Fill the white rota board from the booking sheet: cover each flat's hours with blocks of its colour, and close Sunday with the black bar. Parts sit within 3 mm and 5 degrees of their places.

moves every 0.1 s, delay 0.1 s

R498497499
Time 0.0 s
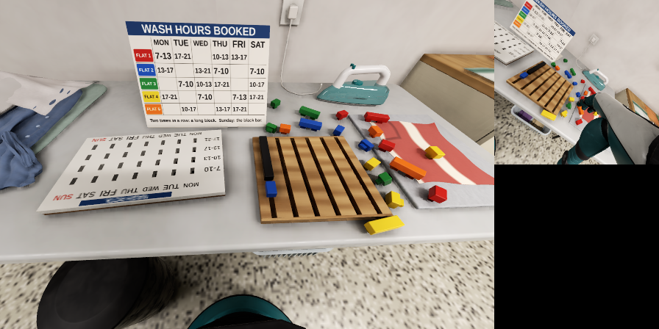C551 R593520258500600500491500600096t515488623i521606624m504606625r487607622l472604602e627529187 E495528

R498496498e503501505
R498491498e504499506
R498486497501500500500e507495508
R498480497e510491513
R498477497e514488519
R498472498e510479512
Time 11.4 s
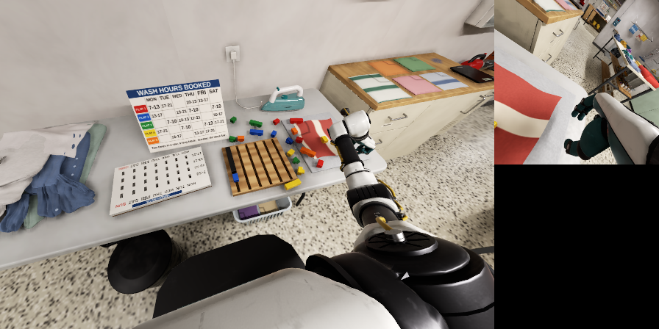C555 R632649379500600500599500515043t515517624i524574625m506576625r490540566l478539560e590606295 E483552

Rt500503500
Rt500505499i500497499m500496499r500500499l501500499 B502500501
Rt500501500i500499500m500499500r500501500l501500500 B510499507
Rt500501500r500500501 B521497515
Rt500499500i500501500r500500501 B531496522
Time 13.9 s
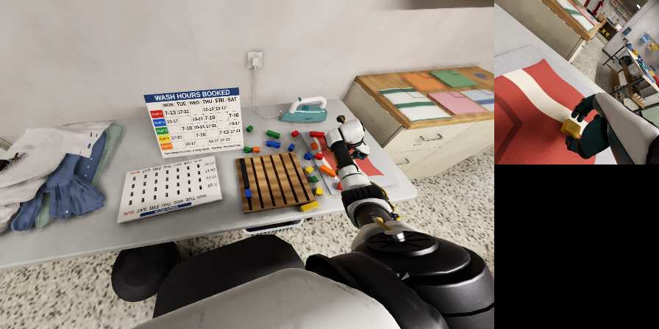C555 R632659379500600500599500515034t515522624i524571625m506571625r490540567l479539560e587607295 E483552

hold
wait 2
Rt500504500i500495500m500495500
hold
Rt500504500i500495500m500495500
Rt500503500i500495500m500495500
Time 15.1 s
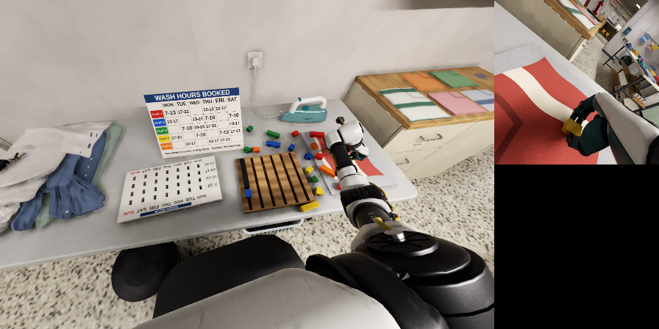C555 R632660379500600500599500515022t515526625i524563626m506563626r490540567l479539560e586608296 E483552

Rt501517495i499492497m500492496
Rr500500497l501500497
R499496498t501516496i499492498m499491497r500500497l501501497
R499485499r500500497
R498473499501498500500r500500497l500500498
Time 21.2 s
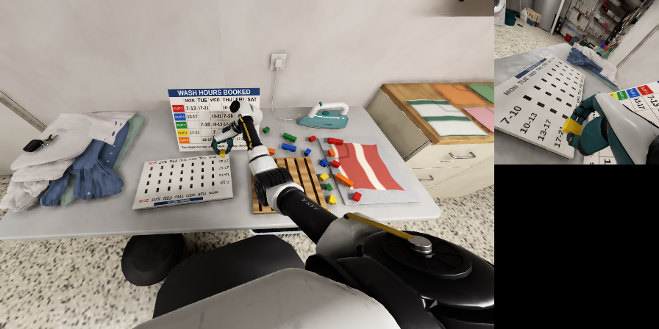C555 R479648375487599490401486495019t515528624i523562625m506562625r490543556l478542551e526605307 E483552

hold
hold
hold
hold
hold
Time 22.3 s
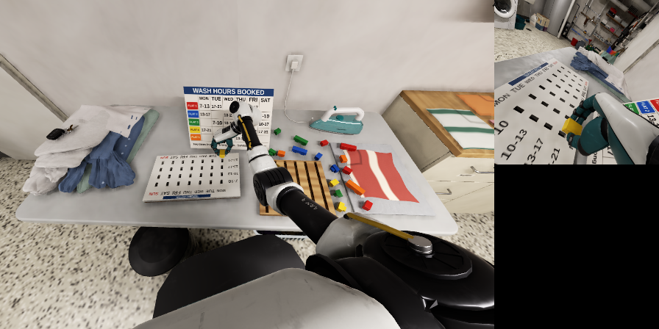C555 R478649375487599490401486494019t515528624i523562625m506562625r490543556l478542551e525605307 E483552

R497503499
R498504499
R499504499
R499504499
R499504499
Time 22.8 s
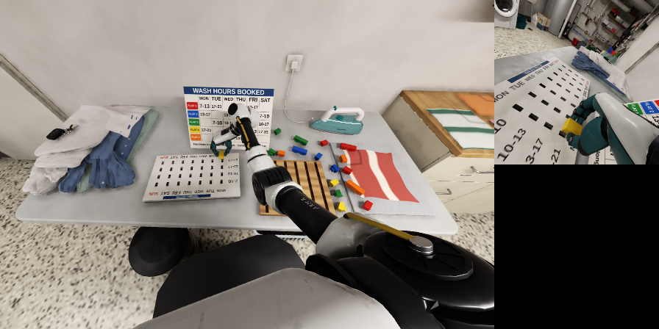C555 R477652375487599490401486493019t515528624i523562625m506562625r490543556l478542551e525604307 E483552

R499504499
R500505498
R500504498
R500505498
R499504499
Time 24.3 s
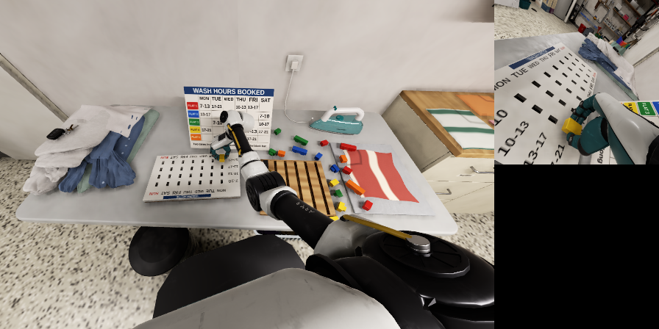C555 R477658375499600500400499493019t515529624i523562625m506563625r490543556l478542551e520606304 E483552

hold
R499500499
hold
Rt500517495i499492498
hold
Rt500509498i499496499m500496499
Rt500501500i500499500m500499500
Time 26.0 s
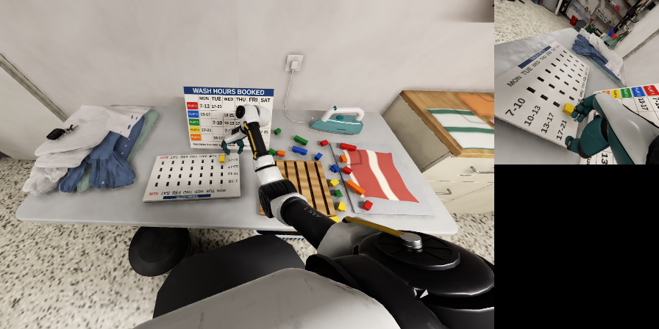C555 R492649376500600500400500504034t515522624i524571626m506571626r490541564l478540557e530612301 E483552

R558500503500512500500
R559500502500512500500r500500501l501500501
R558500502500511500500
R558500503500511500500l500499501
R559501503500511499500l500499501
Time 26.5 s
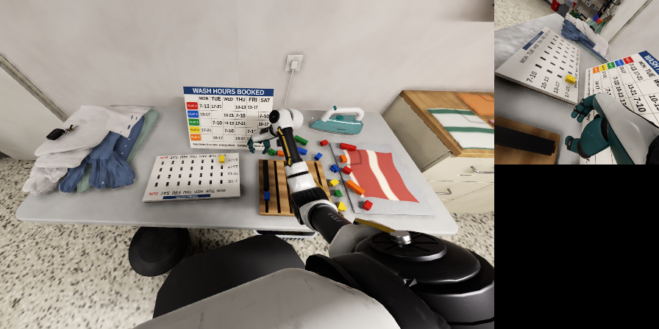C555 R521649378500600500403499523034t515522624i524571626m506571626r490540566l479540559e554617298 E483552

R560501503500512499500
R559500502500512500500
R559500502500512500500
R558500503500511500500
R558500503500511500500
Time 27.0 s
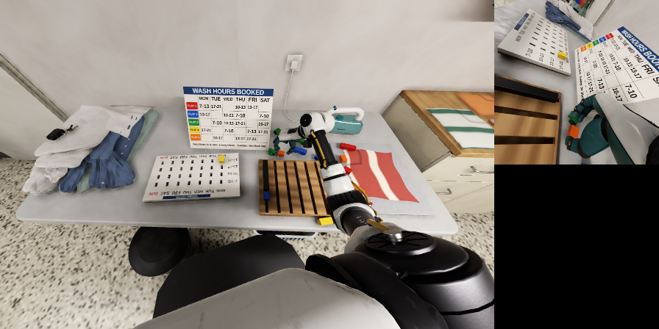C555 R553651380500600500410500544034t515522624i524571626m506571626r490540566l479539560e578614294 E483552

R558500503500512500500
R559500502500512500500
R559500502500512500500
R558500502501511500500
R553500502501510499500
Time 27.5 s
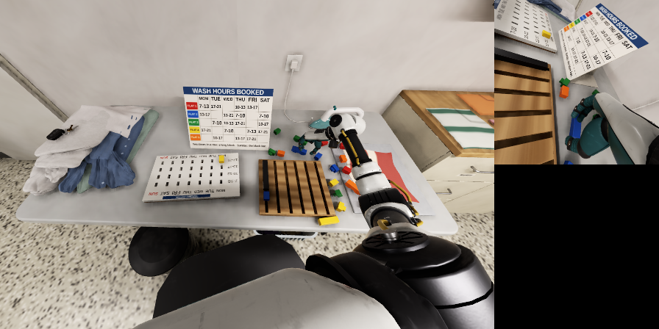C555 R582652382499600500421500561034t515522624i524571626m506571626r490540566l479539560e596604291 E483552

R543499502500509499500
R529498501500506500500
R514498500500503500500
hold
hold
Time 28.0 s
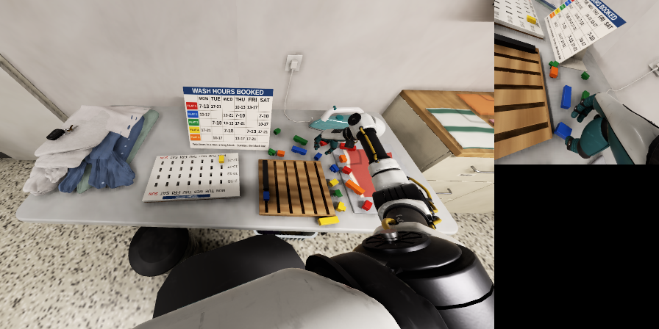C555 R598652384499600500428500569034t515522624i524571626m506571626r490540566l479539560e602598291 E483552

hold
hold
R499507499
R498515499
R498521499500501500500
R498520499
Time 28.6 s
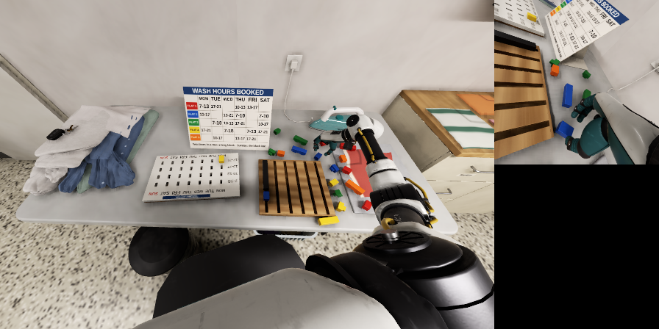C555 R598655384500600500428500569034t515522624i524571626m506571626r490540566l479539560e600599291 E483552

R499516498
R499511498
R500505498
R499501499
hold
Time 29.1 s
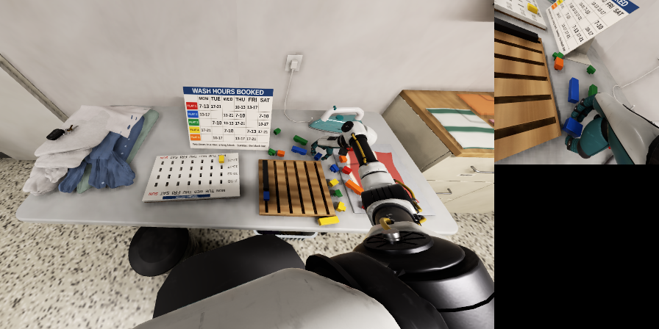C555 R598663383500600500428500570034t515522624i524571626m506571626r490540566l479539560e597602292 E483552

hold
hold
Rt500505500i500494500m500494500
hold
Rt500505500i500494500m500494500
Rt500504500i500494500m500494500
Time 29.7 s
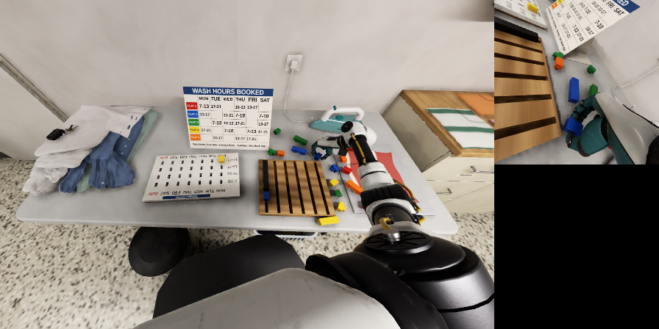C555 R598663384500600500428500570027t515525624i524567626m506567626r490540566l479539560e597602293 E483552

Rt500504500i500494500m500494500
Rt499500500i500496500m500499500
Rt500507498i499497499m500497498r500500499l500500499
Rt501515496i499495498m500495497r500500497l501500497
Rt502520494i499493497m500492496
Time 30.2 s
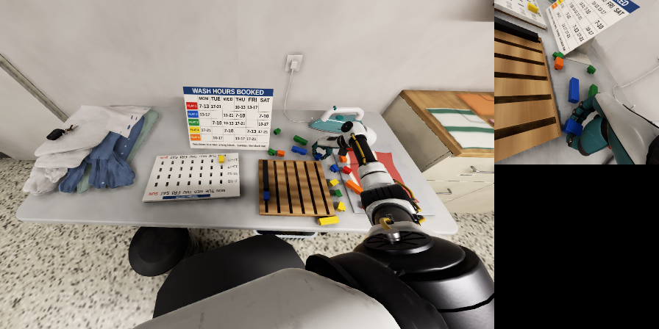C555 R598663384500600500428500570021t515527625i524562626m506563626r490540565l478539559e597602293 E483552

Rt502518495i499492497r500500497l501501497
Rt502518495i498491497m500491497r500500497l501500497
R499495498l500500498
R499486498r500500497l500500498
R497475498
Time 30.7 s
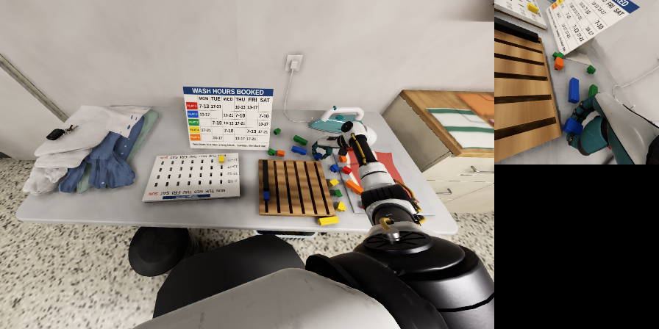C555 R598663383500600500428500570019t515529624i523562625m507563626r490540561l479539555e597602292 E483552

R485467497501497500500m499491496r500501497l500501498
R471465494502494500500
R457474491502491500500
R448485489502490501500i499491497r499501498l500501498
R444494489502489502500
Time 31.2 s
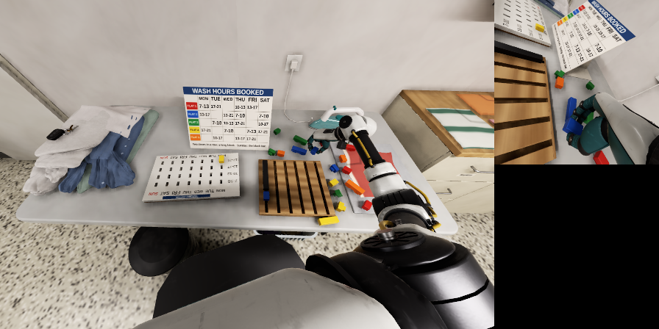C555 R585650381500600502423499563019t515528624i523562625m506562625r490541558l479540553e602600288 E483552

R443497489503489502500
R444499489503489502500r500502499l500501499
R443500489503489502500
R444500490502489501500
R444500490502489501500
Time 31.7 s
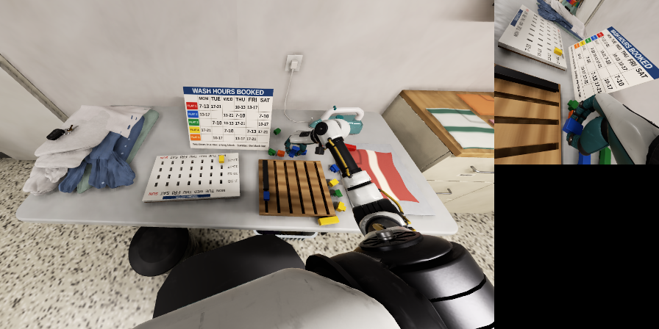C555 R558650376496600507412494547019t515528624i523562625m506562625r490543556l478542550e594610285 E483552

R443499489502489502500
R444500489502489502500
R444499489502489502500
R444500489502489502500
R444499490503489502500
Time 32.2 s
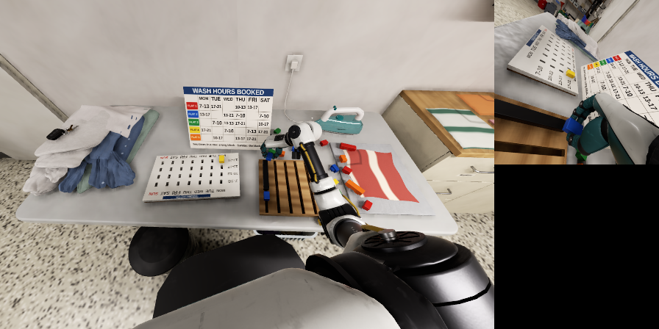C555 R533650372493599508406490532019t515528624i523562625m506562625r490543556l478542550e574621286 E483552

R447500490502489502500
R456499491502491502500
R466499493501493501500
R481499495
R492498498
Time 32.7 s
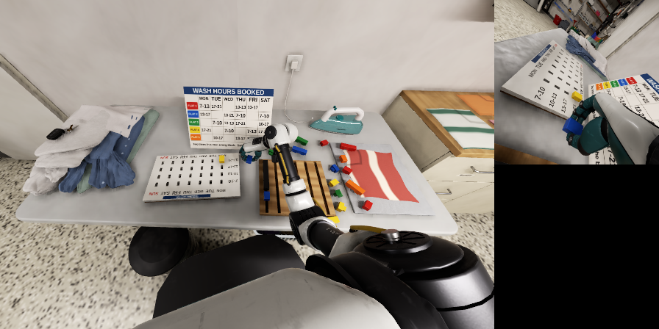C555 R509651367488599510402487515019t515528624i523562625m506562625r490543556l478542550e553625286 E483552

hold
hold
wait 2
R500499499
R500500499
hold
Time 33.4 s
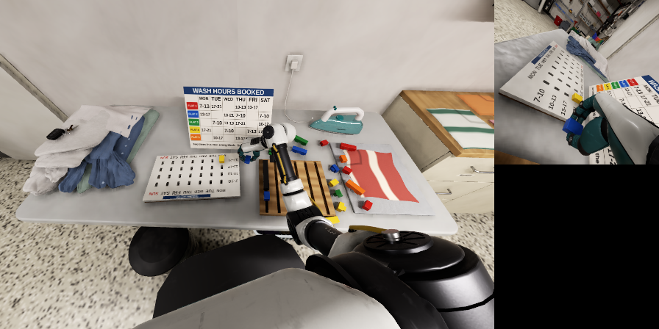C555 R508651367488599510402487515019t515528624i523562625m506562625r490543556l478542550e551625286 E483552

hold
hold
B500500502
B500500511
B500500528
B500500545
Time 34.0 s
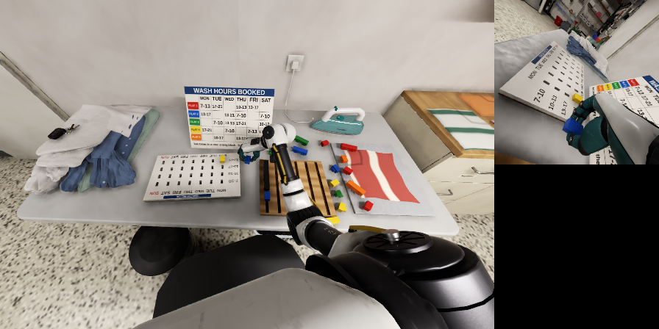C555 R508651367488599510402487515019t515528624i523562625m506562625r490543556l478542550e551625286 E483552

B500500554
B500500554
B500500546
B500500530
hold
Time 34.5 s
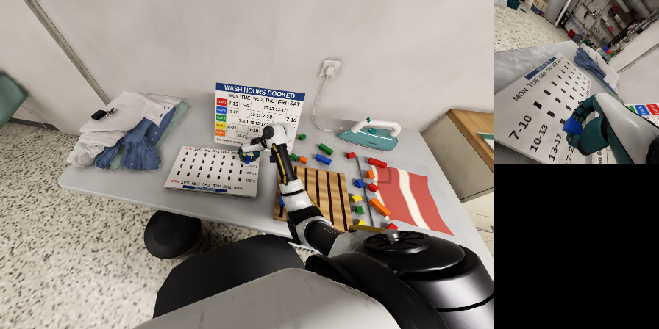C555 R508651367488599510402487515019t515528624i523562625m506562625r490543556l478542550e551625286 E483552

R500498499
hold
hold
hold
R499499499
R498501499
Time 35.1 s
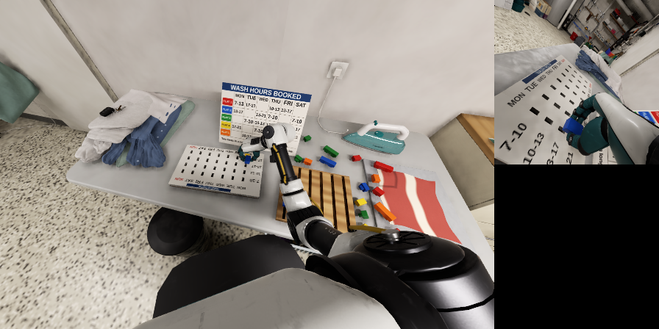C555 R508651367488599510402487515019t515528624i523562625m506562625r490543556l478542550e551625286 E483552

R497503499
R496504499500499500500
R495503500
R495503500501499500500
R497504500
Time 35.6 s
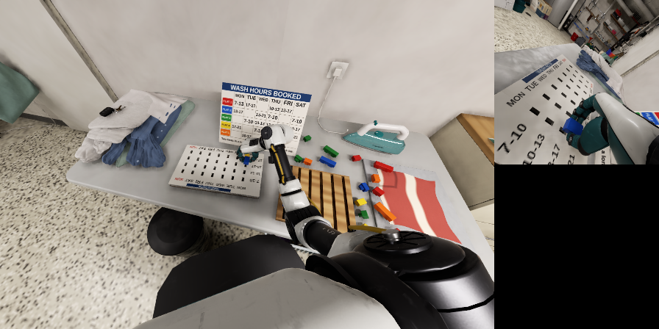C555 R506653368488599510402487514019t515528624i523562625m506562625r490543556l478542550e550625286 E483552

R499504499
R499504499
R499505499
R499505499
R500504499
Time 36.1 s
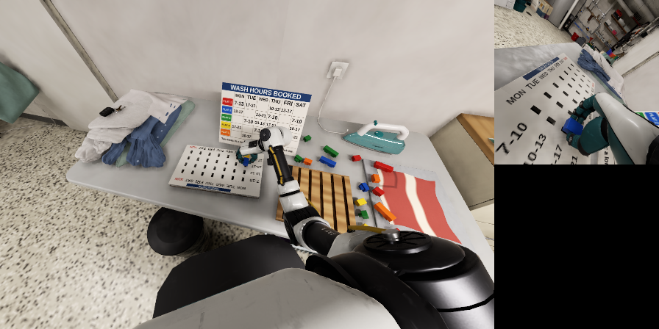C555 R506656368488599510402487513019t515528624i523562625m506562625r490543556l478542550e549625286 E483552

R500502498
R501500497499500498500
R502499496497500496500
R500499499494499494500
R497501501491499491500
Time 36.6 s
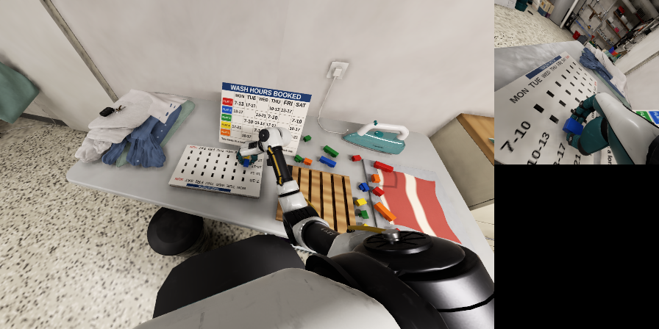C555 R506658367490599509402489513019t515529624i523562625m506562625r490543556l478542550e548625286 E483552

R496503502493500492500
R497504501496500494500
R498504500
R499503500
R499502500
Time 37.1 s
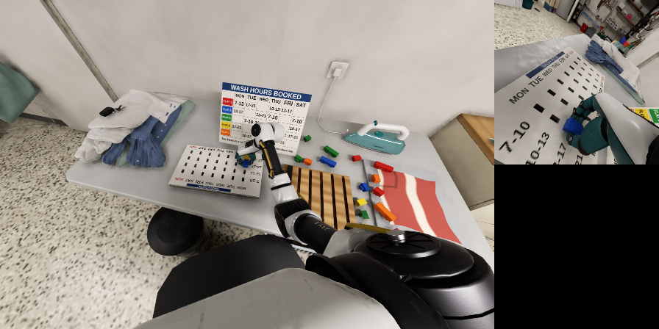C555 R506660368500600500401500513019t516529624i524563625m506562625r490543556l478542550e542622291 E483552

hold
hold
Rt500515495i500493498m500493497
Rt500507498i500497499m500497499
R500497499t500499500i500501500m500501500
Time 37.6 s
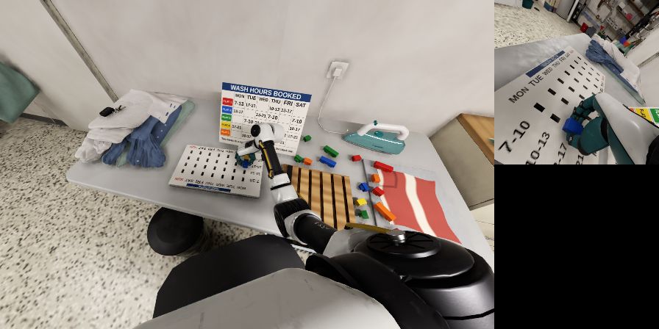C555 R506661368500600500401500513019t516528624i524563625m506562625r490543556l478542550e541622291 E483552

R500495499t500497500i499503500m500503500
R500486499t500496500i499505500m500504500
R502476500499502500500t500493500i500508500m500508500r500498504l500498503
R514469501497507499500t500496500i500506500m500506500r500499503l500499503
R527469503494512498500t500498500r500498507l501498506
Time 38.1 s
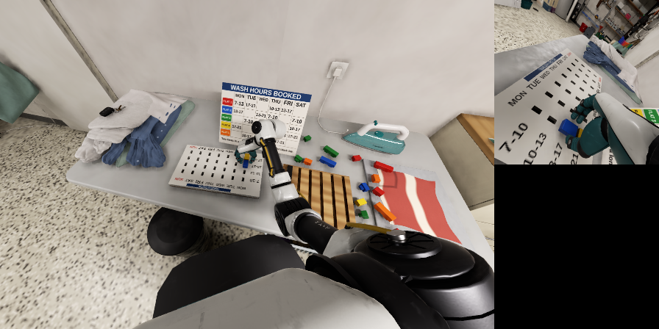C555 R506655368500600499401500515032t515522624i524570625m506569626r490542558l478541552e542622291 E483552

R537477504493515497500r500500504l501499503
R542487504492517497500r500500504l501498503
R545496503492518497500t500501500r500500502l501499503
R546498502493519497500r500500502
R548499502494519497500r500500502
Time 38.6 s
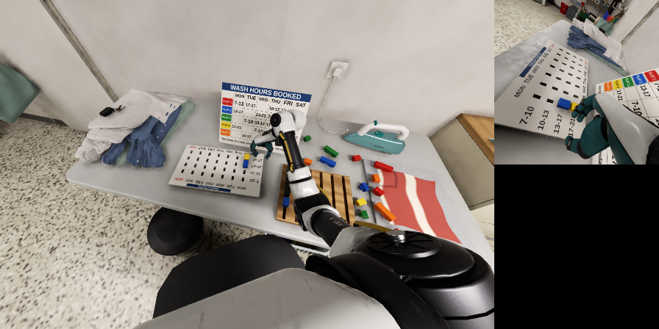C555 R526647370503599486409509541034t515522624i523572625m506571625r490541564l479539558e556620294 E483552

R549499501494519497500r500499501l500500501
R551499500494519497500r500499501
R552499499495519497500r500499501
R553499499496519497500
R554499498496520497500
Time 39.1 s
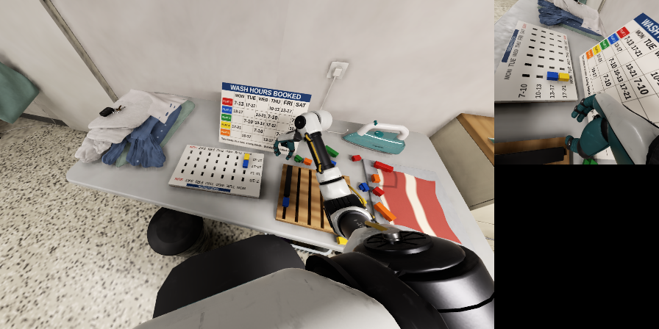C555 R551648371502597476428518567034t516522624i523572625m506571625r490540566l479539559e577616292 E483552

R556499498497520497500
R557499497497520497500
R557499497498519497500
R557499496499519496500
R558499496500519496500
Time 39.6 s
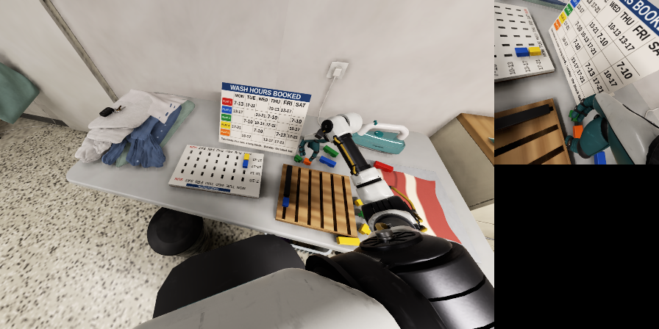C555 R579648370497596471455525586034t516522624i523572625m506571625r490540566l479539559e598606286 E483552

R557498495500519496500
R557498495501519496500
R557499495501518496500
R558499496502518496500
R558499496503518496500
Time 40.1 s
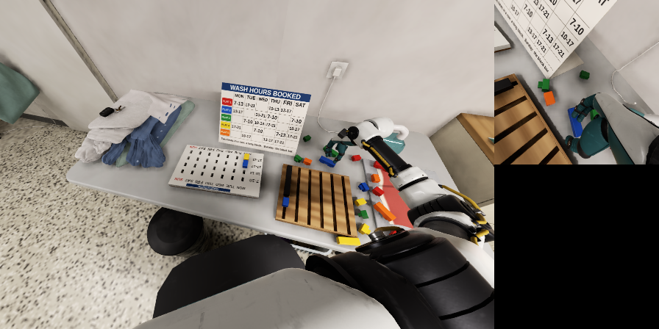C555 R607648369494596473486526595034t516522624i523572625m506571625r490540566l479539559e615590279 E483552

R558499495504518496500
R557498495504517496500
R557498495505517496500
R557498494505517495500
R557499494506517495500
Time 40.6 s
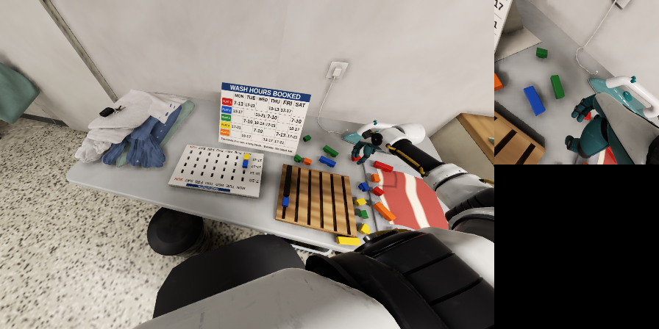C555 R636649368493598482516519597034t516522624i523572625m506571625r490540566l479539559e622577275 E483552

R556499495507516495500
R556499495508516495500
R554498495508516495500
R545498496508513495500
R533499497506510496500
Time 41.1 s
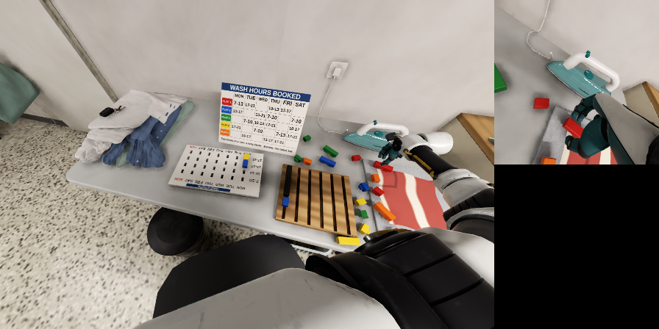C555 R664649367497600495544506590034t516522624i523572625m506571625r490540566l479539559e622577276 E483552

R517499497
hold
R499497498501500499500
hold
hold
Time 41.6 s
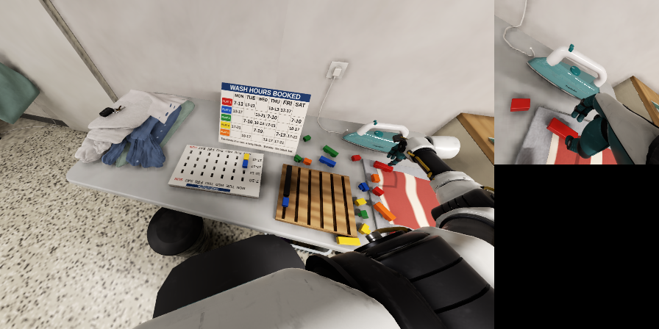C555 R671649367499600500549500587034t516522624i523572625m506571625r490540566l479539559e620581277 E483552

hold
hold
hold
R496497498
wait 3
R498506498
